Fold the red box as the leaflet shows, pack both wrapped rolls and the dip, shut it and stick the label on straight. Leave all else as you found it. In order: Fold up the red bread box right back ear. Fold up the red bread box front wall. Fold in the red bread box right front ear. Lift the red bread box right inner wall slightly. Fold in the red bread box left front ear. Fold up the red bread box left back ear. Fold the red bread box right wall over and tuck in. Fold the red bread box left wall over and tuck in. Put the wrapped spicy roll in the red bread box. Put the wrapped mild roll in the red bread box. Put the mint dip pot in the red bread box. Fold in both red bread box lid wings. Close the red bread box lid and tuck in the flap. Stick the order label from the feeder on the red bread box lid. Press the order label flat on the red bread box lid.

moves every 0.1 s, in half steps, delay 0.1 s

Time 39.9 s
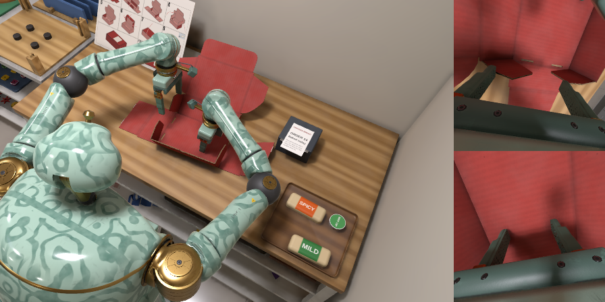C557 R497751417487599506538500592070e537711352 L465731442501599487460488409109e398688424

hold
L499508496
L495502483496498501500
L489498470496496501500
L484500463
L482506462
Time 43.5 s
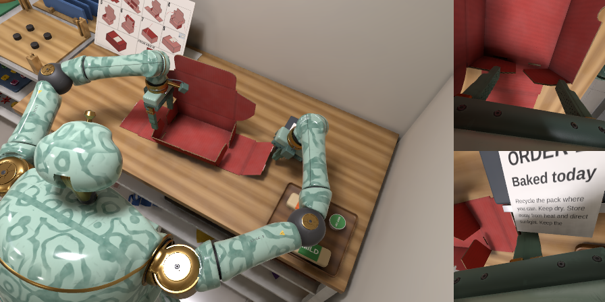C557 R552745399468594513587535464000e559699320 L460734428503599489462491408095e386689426

R439476522502500502500 L504526515504500501494
R444448531505500517500 L505526517506500499500
R453440535511500530534 L504526513507502497494
R457452537516500537500 L506528515509502497500
R451472536516500535500 L504526513509500497500
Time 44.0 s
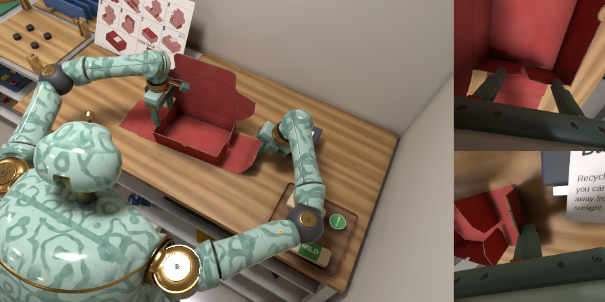C557 R539739403459589517582545465005e558698323 L460734431504600493461495408078e386690426

R467490527508500522500 L502526511506500499500
R490498512503500509500
R499500506
R501502504500502500538 L499526504498502502496
hold
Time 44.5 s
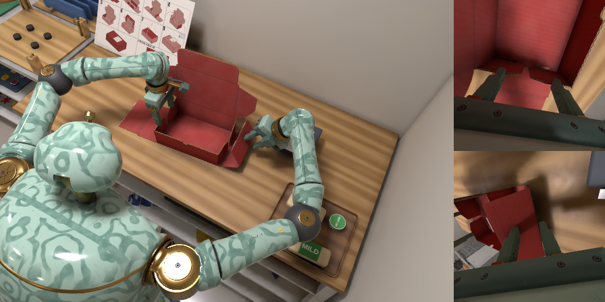C557 R532735408444580523574560469034e557701325 L461734432506600498461500408078e386690426

hold
L499524504
R495502505500500500495 L499524504500500502500
R467502517503500507500
R438502528504500511492
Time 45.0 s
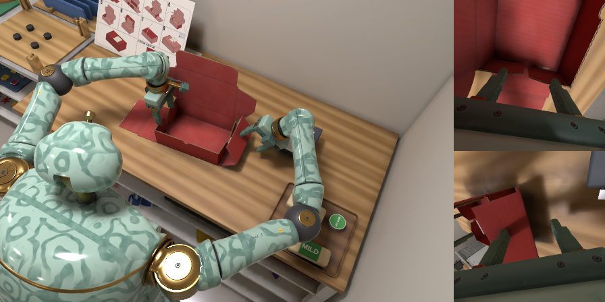C557 R532735408444580523574560469066e557701325 L461735432506600497461500408072e386690426

R432500531504500513500
R441500526504500511500
R449508524503500507500e491504517
R456512521
R464512518497500495500
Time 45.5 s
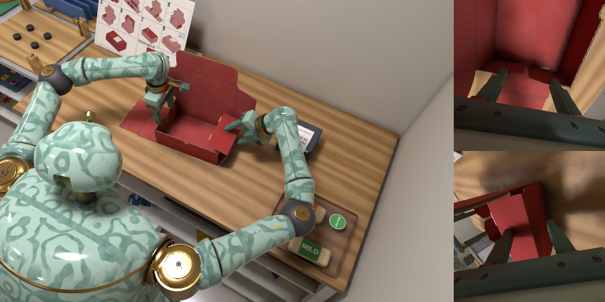C557 R516735415437573526567568471058e555704329 L461735432506600497461500408072e386690426

R471512513495500491497
R482506509497500491500
hold
hold
hold
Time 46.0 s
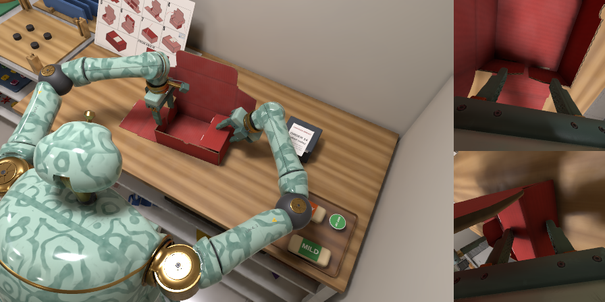C557 R511737417441577525571564470057e553702333 L461735432506600498461500408072e386690426

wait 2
R499512508489498480494
R500520510479496456490
R505522507477498445484
R506520503477500445490
R510520500478500450490
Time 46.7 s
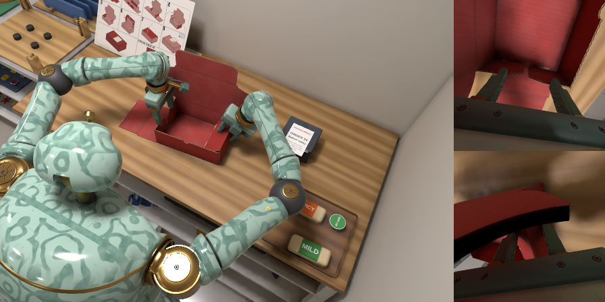C557 R512740418463592514585539465041e548695340 L461735432506600498461500408072e386690426

R517520497486500453490
R519524495508502455490
R519526495530502456485
R519526495540500458500
R515524496541498462494
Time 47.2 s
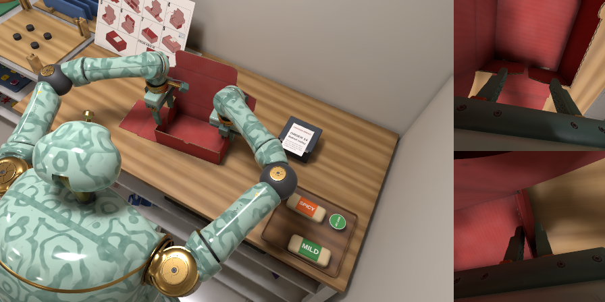C557 R514744417506599516593500463016e543687344 L461735432506600497461500408072e386690426

R511520498540498470500
R506524499534498481500
R504522499520500489500
hold
hold
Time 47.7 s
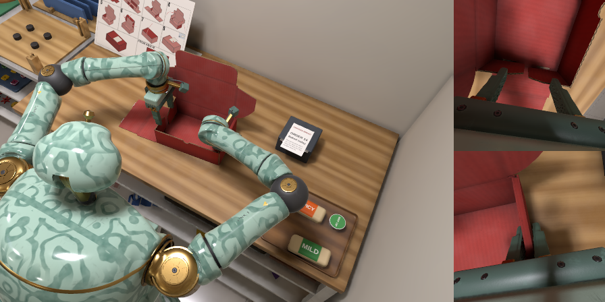C557 R515747416525585547593493463013e549689338 L461735432506600497461500408072e386690426

hold
hold
hold
hold
R507514497495502491508
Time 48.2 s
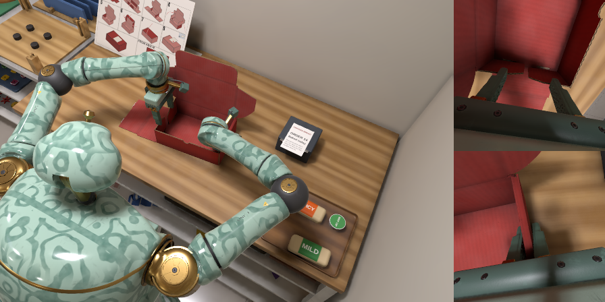C557 R516747416525585547593493463013e549689338 L461735432506600497461500408072e386690426

R507516497493502485500 L502524502
R507522497493502485500 L511520498
R502524500496500487500 L519512497
R502528500497502491500 L507480509500494502500
R502530500499502494500 L483448526502484502460
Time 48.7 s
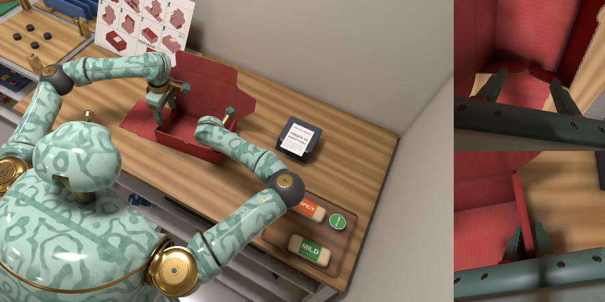C557 R516748416532584543592484464021e547688341 L463735431505600498461500408074e388690426

R504528501 L453448535506458503460
R504526501501502496489 L431474537507434505460
R500518502505504505500 L423494537509424508466
R497508504510504512500e513508486 L421500535509422508500
R499506504509502508500e508506491 L423504533508422510500
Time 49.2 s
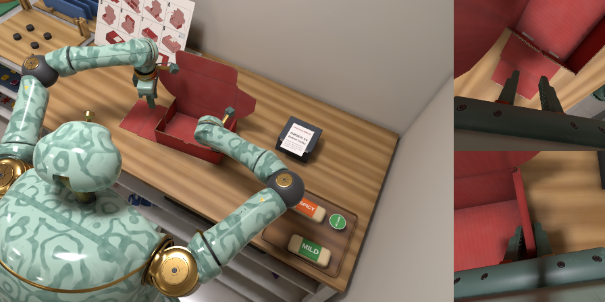C557 R516749416530585543592486464017e547689340 L449726439501600504504504400034e378680424

R504506503506500499500 L421510533508420510500
L425518534508420510500
L429526532508422510500
L441542526510422510500
L455562517511426508500
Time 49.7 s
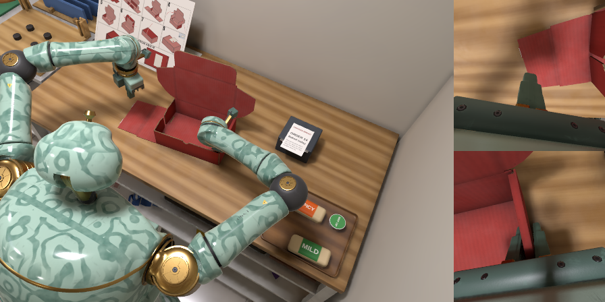C557 R515749416525586545593492463014e548689339 L429730449488599509569515429000e366674422

L470584511507448505500
L481596507504472503500
L492582501
L500554498
L502526498500500500500
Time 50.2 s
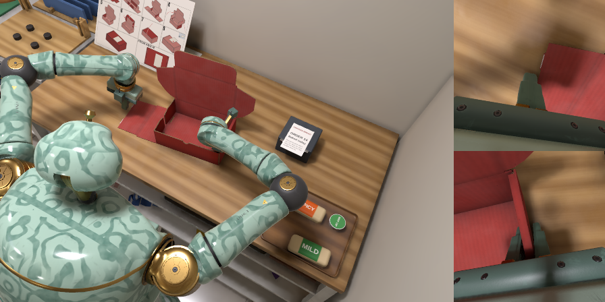C557 R515749416525586545593492463014e548689339 L421750451480598508591521463000e364681424

hold
hold
L502508490498498502500
L505504483498494502500
L510504479
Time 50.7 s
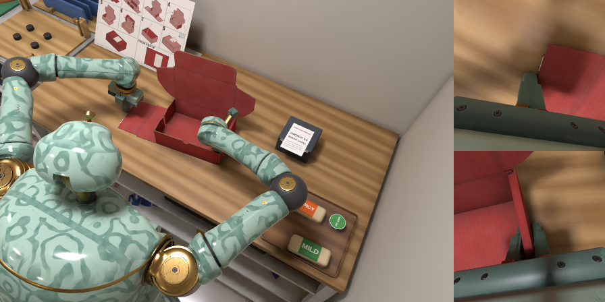C557 R515749416525586545593492463014e548689339 L421752451480598508591522464000e365682424

L513504484
L512502488
L512498490500500502500
L512488492501500508500
L512478492502502513500
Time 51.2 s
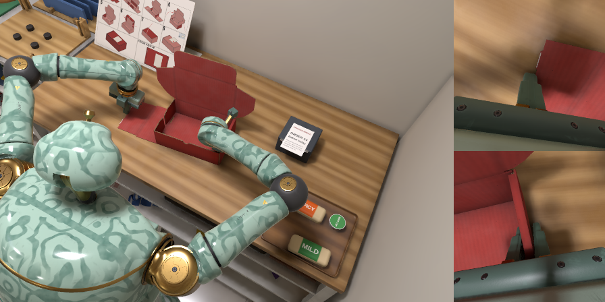C557 R515749416525586545593492464014e549689338 L422752449478597509591524467000e367681424

L515466493504502513500
L520458491503500509500
L529454487495500491500
L537458484487500467500
L545472483474500437500
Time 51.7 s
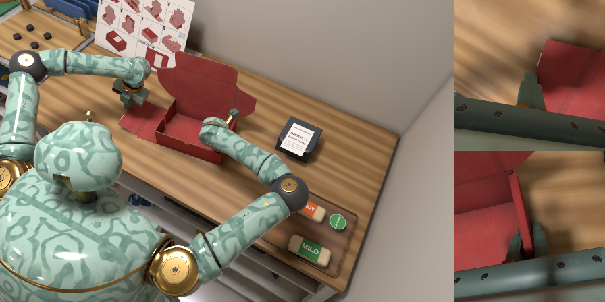C557 R516749416525585546593493464014e549689338 L425743448470595511589532467000e373674423

L551488485466500415500
L549518486469500420500
L538540492476500437500
L529516497483500455500
L523490498488500465500
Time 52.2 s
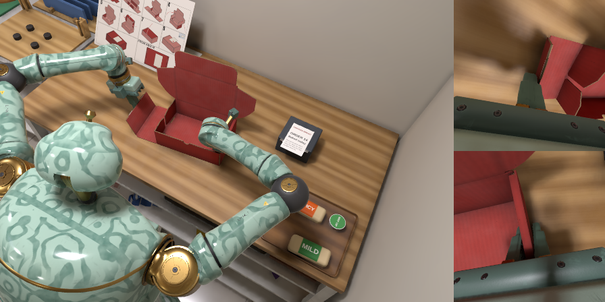C557 R516749416525585546593493464014e549689338 L436743445529595488589469467000e352689422

L529474497489500472500
L533462496490500474534
L535470498492500478500
L535486498493500483540
L525496498496500489538
